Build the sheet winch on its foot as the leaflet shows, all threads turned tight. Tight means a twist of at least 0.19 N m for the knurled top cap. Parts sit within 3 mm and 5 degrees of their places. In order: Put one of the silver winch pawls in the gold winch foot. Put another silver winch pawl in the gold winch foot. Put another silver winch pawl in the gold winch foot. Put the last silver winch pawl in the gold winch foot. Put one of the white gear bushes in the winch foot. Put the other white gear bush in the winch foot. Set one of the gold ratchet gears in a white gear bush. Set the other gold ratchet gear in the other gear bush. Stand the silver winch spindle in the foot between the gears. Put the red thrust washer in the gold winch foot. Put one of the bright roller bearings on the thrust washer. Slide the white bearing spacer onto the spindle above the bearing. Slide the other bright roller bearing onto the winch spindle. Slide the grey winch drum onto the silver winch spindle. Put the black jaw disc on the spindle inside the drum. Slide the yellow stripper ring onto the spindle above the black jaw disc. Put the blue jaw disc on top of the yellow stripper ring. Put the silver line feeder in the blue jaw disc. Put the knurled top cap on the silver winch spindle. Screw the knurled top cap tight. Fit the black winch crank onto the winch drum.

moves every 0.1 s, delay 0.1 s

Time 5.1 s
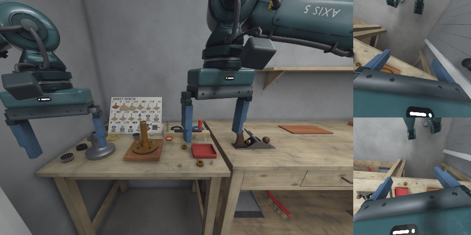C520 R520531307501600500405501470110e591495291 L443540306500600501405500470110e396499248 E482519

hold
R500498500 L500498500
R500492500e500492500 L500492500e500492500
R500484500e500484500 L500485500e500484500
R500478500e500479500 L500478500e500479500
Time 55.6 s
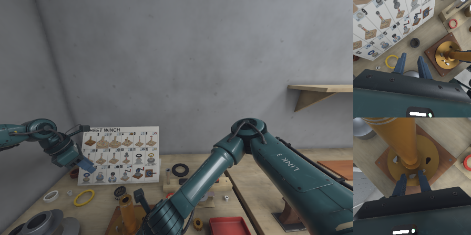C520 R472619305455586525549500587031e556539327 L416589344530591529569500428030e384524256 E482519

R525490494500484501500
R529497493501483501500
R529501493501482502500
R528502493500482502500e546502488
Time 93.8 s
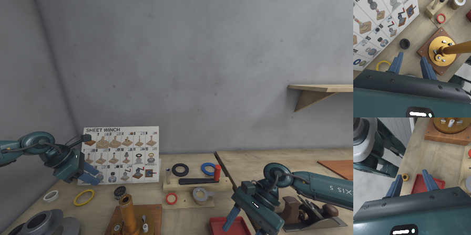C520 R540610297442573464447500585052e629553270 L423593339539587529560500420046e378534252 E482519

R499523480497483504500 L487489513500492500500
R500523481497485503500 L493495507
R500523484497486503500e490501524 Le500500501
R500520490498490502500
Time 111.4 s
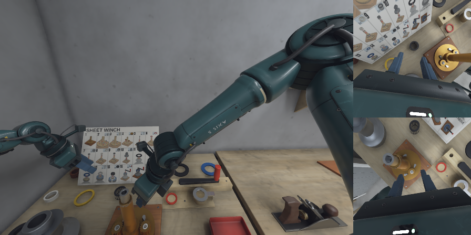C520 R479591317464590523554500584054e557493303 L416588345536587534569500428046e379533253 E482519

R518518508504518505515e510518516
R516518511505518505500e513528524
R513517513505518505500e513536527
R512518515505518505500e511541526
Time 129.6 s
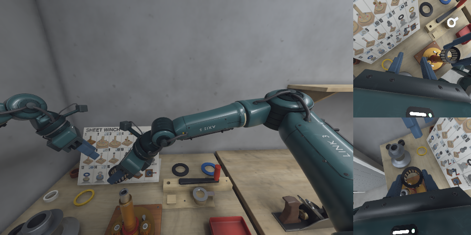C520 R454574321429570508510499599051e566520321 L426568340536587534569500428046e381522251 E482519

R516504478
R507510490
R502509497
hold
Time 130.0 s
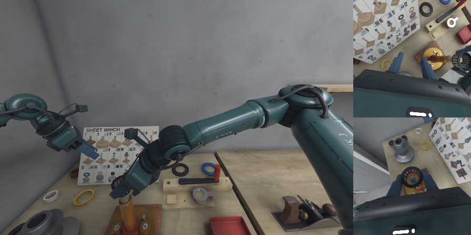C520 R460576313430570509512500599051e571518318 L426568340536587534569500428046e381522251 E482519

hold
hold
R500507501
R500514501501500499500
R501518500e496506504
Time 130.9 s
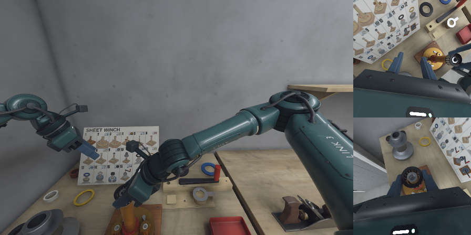C520 R460585313430571509512499599051e569522321 L426568340536587534569500428046e381522251 E482519

R500506500
R500509500
R500514500
R501521500
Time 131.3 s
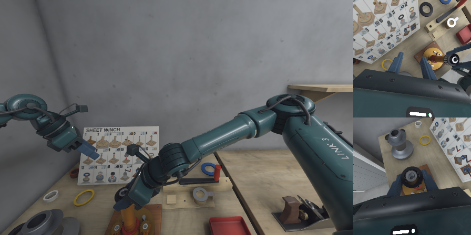C520 R460588313430571510512499599051e569525322 L426568340536587534569500428046e381522251 E482519

R501526500e496520506
R500529500e497523507
R500530500e496525506
R500530500e496525505
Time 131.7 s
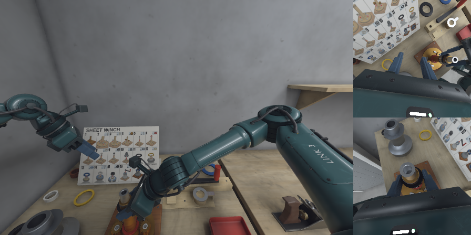C520 R460598313430571509512499599051e568533324 L426568340536587534569500428046e381522251 E482519

R500529500e497525504
R500526500e499524503
R500523500e499520502
R500516500500501500500
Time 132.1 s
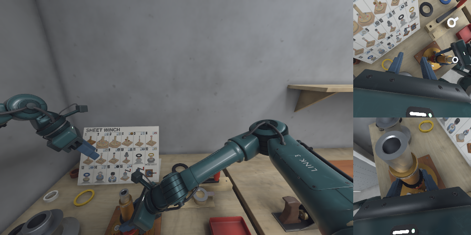C520 R460612313430571509512499599051e566545326 L426568340536587534569500428046e381522251 E482519

R500510500
hold
R500501500
hold
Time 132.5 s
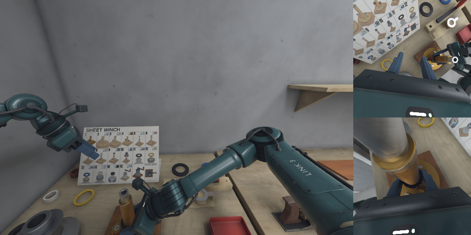C520 R460616313430571510513499599051e566548326 L426568340536587534569500428046e381522251 E482519

hold
R500500500500500500511
hold
hold
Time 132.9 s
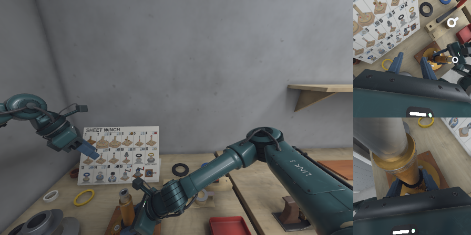C520 R460616313430571510513499599056e566548326 L426568340536587534569500428046e381522251 E482519

hold
R500500500
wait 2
R506497499 L493506505500497500510
R514493498 L485512511500493500520
R523489497 L476519517501489499500
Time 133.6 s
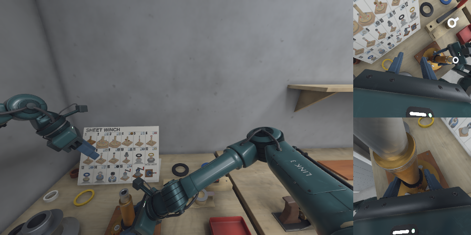C520 R461615313430571510513499599062e567548326 L425569341535587535571500429049e381523251 E482519

R530485498e530482491 L470525521502485498500
R535482505 L466528521502482498500
R536480513499500500500 L466527520502482499500
R537479519499501500500 L466526518502482499500
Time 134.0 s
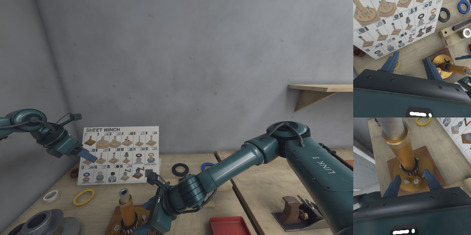C520 R475608314430571510513499599062e585538320 L411580350528585544586499448066e380529253 E482519

R536478523e539481475 L466526517503482499500
R535478524e542496473 L466526514503482500500
R535480523500501500500e540505472 L467525512503482500500
R534481522 L467524510503482500500
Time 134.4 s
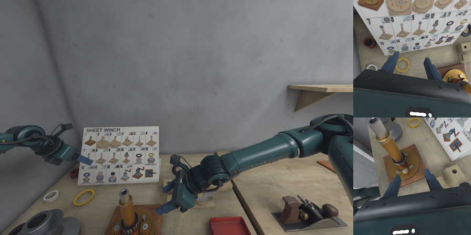C520 R489600323430571510514499599062e598534311 L398591356517583552595500470066e380532254 E482519

R530482520 L465525508502481500500
R522487514499500500500 L465525505502482500500
R515492509 L464525502503482500500
R507496504 L463526497503482500500e495516497
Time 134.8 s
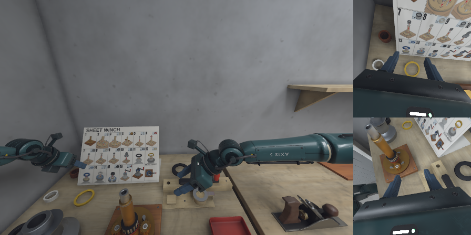C520 R503592331430571511515500599062e611537300 L382603359500581558600500499066e380536255 E482519

L462525493503482501500e494517496
L461526490502481501500e496513496
L461526489502481501500e496516495
L463528489503483501500
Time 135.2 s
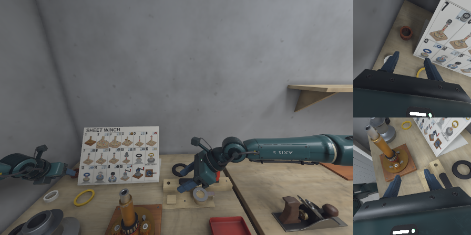C520 R504592332430571511515500599062e612537300 L365614356483579559596500527066e377544254 E482519

L467529489502485501500
L477525492501489501500
L489518497501493501500
L496510499
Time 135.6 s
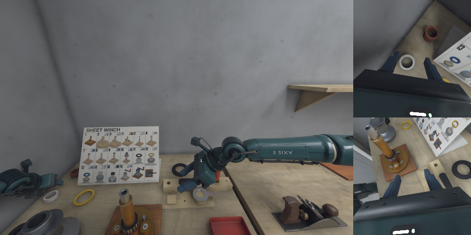C520 R504592332430571511515500599062e612537300 L354624352472577557590500544066e378548254 E482519

hold
hold
hold
L500505498
Re500499500 L500510496e498508497
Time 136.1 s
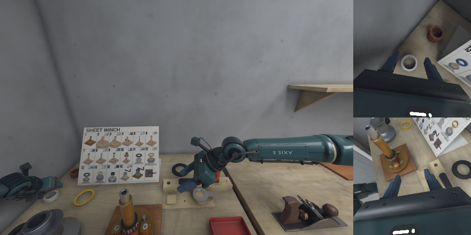C520 R504592332430571511515500599062e612537300 L353627352470577557589500546066e378550255 E482519

L499514496e499511497
L499514498e500513501
L500512500e502508503
L501510500e502505503
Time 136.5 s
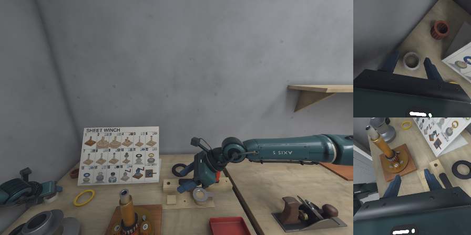C520 R504592332430571511515500599062e612537300 L352633351470577557589500546066e378555254 E482519

Le501502502
hold
L500500500
L500500500500500500460
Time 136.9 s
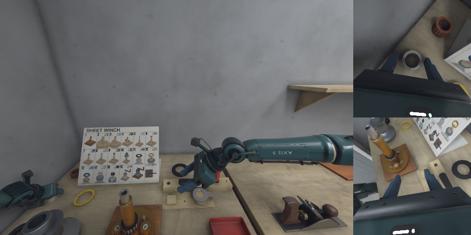C520 R504592332430571511515500599062e612537300 L353635351470577557589500546066e378555255 E482519

L500500500500500500460
L500500500500500500460
L500500500500500500460
L500500500500500500490
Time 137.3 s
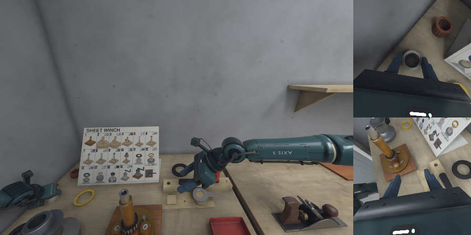C520 R504592332430571511515500599062e612537300 L353635351470577557589500546048e378555255 E482519

L500500500500500500490
L500500500500500500490
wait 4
L500489500
L503478500500499500500
L513467500500498499500
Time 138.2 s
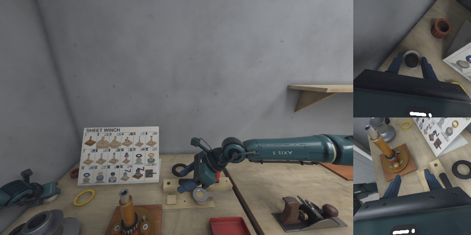C520 R504592332430571511515500599062e612537300 L353632351470577557589500546047e378555254 E482519

L525463499500498499500
L536465499500498500500
L545472499500497500500
L549477499499497500500e504485505
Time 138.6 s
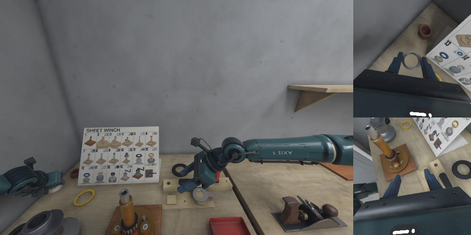C520 R504592332430571511515500599062e612537300 L365617350468576556587500549047e376547251 E482519

L550479498499497500500e507484510
L550479497499497500500
L550479497500497500500
L550480495500497500500
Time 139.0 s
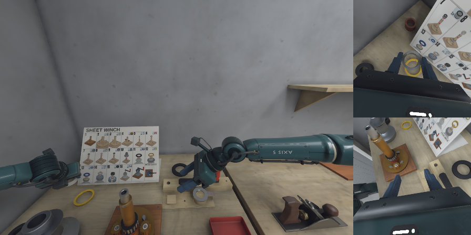C520 R504592332430571511515500599062e612537300 L389606349465577554584500554047e379539255 E482519

L550479492500496500500
L550479488499496500500e514483515
L549479486499497500500
L547479484499497500500
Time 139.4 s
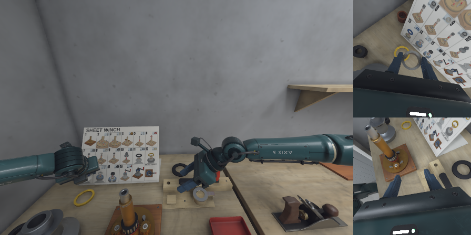C520 R504592332430571511515500599062e612537300 L408598346463577553582500558047e383534260 E482519

L545480481500497500500
L545479478500497500500
L544479475499497500500
L542479474499497500500e522481513
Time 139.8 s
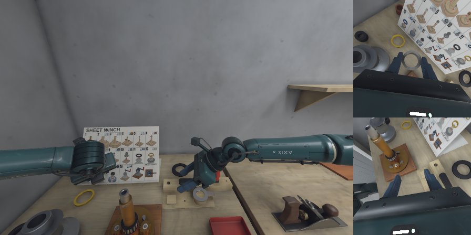C520 R504592332430571511515500599062e612537300 L431587335460577550578500562047e392527267 E482519

L542480472500497500500
L541480471500497500500
L541480471499497500500
L540482472499497500500
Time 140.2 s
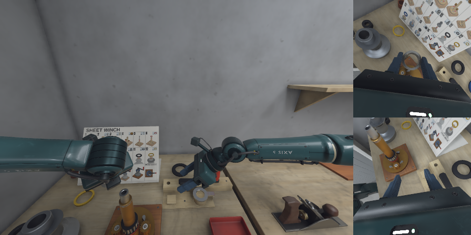C520 R504592332430571511515500599062e612537300 L449578323458577549575500566047e403519273 E482519

L537487474500497500500e533479509
L526498482e528480505
L513508490e516491503
L505509496
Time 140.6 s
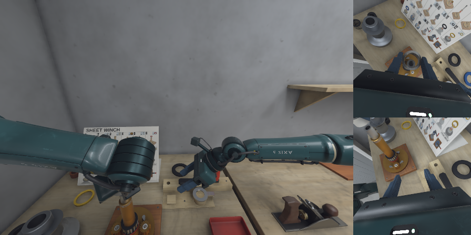C520 R504592332430571511515500599062e611537300 L460577315457577548574500568047e413512276 E482519

hold
hold
hold
L500507502
L501514502
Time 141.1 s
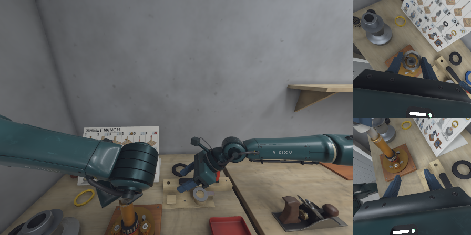C520 R504592332430571511515500599062e612537300 L461577314457577547574499568047e414513276 E482519

L501517501
L501516500
L500512500
L500507500
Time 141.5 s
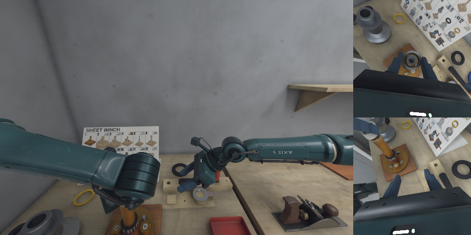C520 R504592332430571511515500599062e612537300 L461584315457577547574500568047e415516278 E482519

L500505500
L500506500
L500510500
L500515500
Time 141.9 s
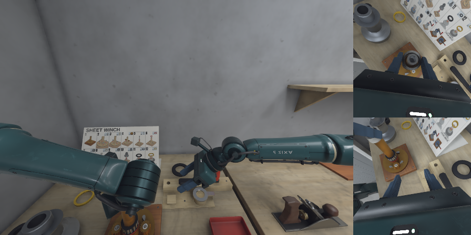C520 R504592332430571511515500599062e612537300 L461587315457577547574499568047e415518280 E482519

L500522500
L500527500
L500529501
L500529501e507514508
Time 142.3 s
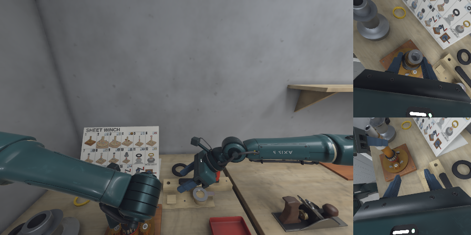C520 R504592332430571511515500599062e612537300 L461597315457577547574500567047e417524283 E482519

L500526501
L500522500
L499517500
L499511501
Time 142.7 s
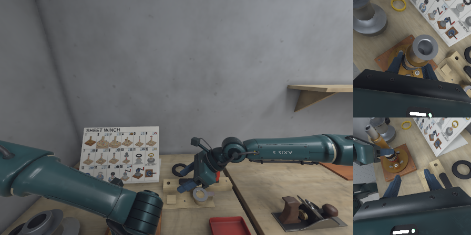C520 R504592332430571511515500599062e612537300 L461607315457577547574500567047e419529285 E482519

L500505501
hold
R500500501
hold
L500500501500499500511
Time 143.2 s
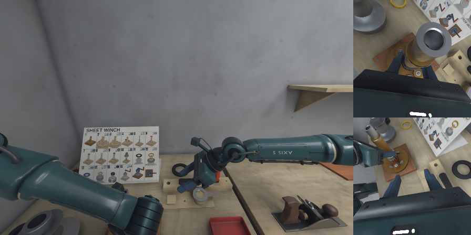C520 R504592332430571511515500599062e612537300 L461610315457577547574500567047e419531286 E482519

hold
hold
hold
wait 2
L504496495
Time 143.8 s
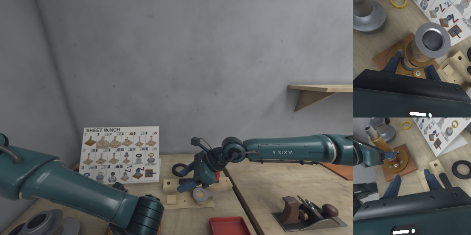C520 R504592332430571511515500599062e612537300 L461610315457577547573500568058e420531286 E482519

L509492490
L515485484500502501500
L518478480500504501500
L515467485500509500500
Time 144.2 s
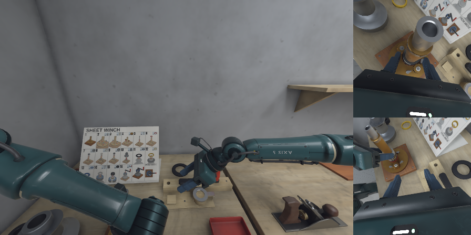C520 R504592332430571511515500599062e612537300 L465607311457577547574500567058e422529286 E482519

L509458493500513500500e490471486
L504454499500516500500e481469480
L501455503499517500500e474475478
R500500500 L496457508499517500500e468480475
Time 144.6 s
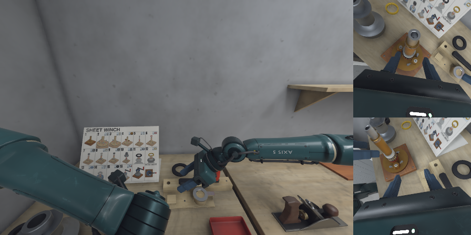C520 R504592332430571511515500599062e612537300 L470587307468577556587500550058e416515279 E482519

L491460513500517500500e465485472
L487464517500516500500e464492472
L484468519500514500500e466498474
L486478516500510500500
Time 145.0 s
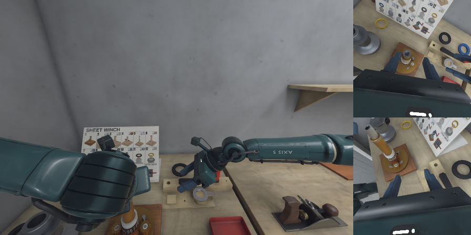C520 R504592332430571511515500599062e612537300 L466572312481577561595500530058e405511270 E482519

L491486512500506500500
L496493506500503500500
hold
hold
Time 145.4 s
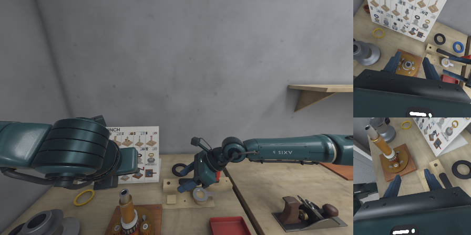C520 R504592332430571511515500599062e612537300 L462565317487577563598500520058e397512264 E482519

hold
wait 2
B497498500
B490493500
B480485499
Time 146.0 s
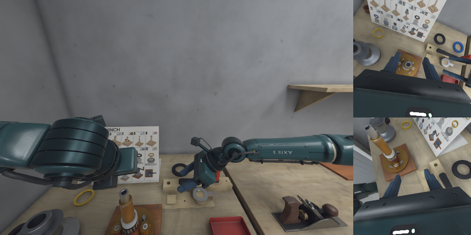C520 R504592332431571511515500599062e613537299 L462565317487577563598500520058e398512263 E482519

B471478499
L502499499 B463472498
B459469498
B458468498
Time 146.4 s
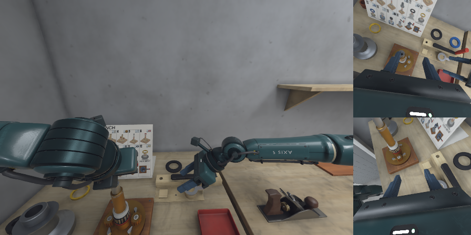C520 R504592332430571511515500599062e612537300 L462565317487577563598500520058e397512264 E482519

B461470499
B466474499
B473479499
B482487499
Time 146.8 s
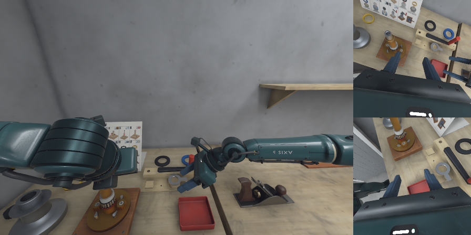C520 R504592332430571511515500599062e611537300 L462565317487577563598500520058e397512264 E482519

B492494500
hold
hold
hold
